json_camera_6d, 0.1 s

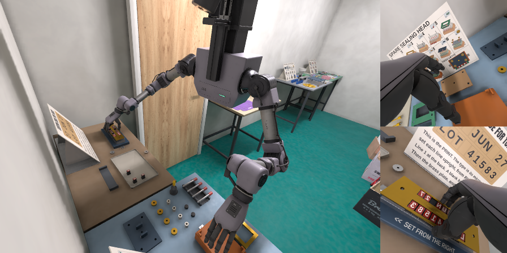R -551 29 1302, -9 85 51, -77 27 -58, 54, tips 15 11 124, 23 80 125, 5 80 125, -12 42 56, -28 39 52. L 100 345 606, -8 86 51, 69 -32 65, 96, tips 15 12 123, 26 -105 124, 5 -106 125, -16 -106 122, -40 -102 103. Base. Camera 795, 8 -86 -51
{"right": {"position": [-0.551, 0.029, 1.302], "rotation": [0.637, 0.446, -0.629, -0.766, 0.273, -0.582], "gripper": 0.054, "thumb": [0.015, 0.011, 0.124], "index": [0.023, 0.080, 0.125], "middle": [0.005, 0.080, 0.125], "ring": [-0.012, 0.042, 0.056], "little": [-0.028, 0.039, 0.052]}, "left": {"position": [0.100, 0.345, 0.606], "rotation": [-0.723, -0.402, 0.563, 0.687, -0.323, 0.652], "gripper": 0.096, "thumb": [0.015, 0.012, 0.123], "index": [0.026, -0.105, 0.124], "middle": [0.005, -0.106, 0.125], "ring": [-0.016, -0.106, 0.122], "little": [-0.040, -0.102, 0.103]}, "base": [0.000, 0.000, 0.000]}

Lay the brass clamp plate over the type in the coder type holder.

{"right": {"position": [-0.551, 0.030, 1.302], "rotation": [0.637, 0.446, -0.629, -0.766, 0.273, -0.582], "gripper": 0.040, "thumb": [0.016, 0.032, 0.122], "index": [0.023, 0.068, 0.124], "middle": [0.005, 0.070, 0.123], "ring": [-0.012, 0.042, 0.056], "little": [-0.027, 0.039, 0.052]}, "left": {"position": [0.100, 0.345, 0.606], "rotation": [-0.723, -0.402, 0.562, 0.686, -0.322, 0.652], "gripper": 0.096, "thumb": [0.015, 0.012, 0.123], "index": [0.026, -0.105, 0.124], "middle": [0.005, -0.106, 0.125], "ring": [-0.016, -0.106, 0.122], "little": [-0.040, -0.102, 0.103]}, "base": [0.000, 0.000, 0.000]}
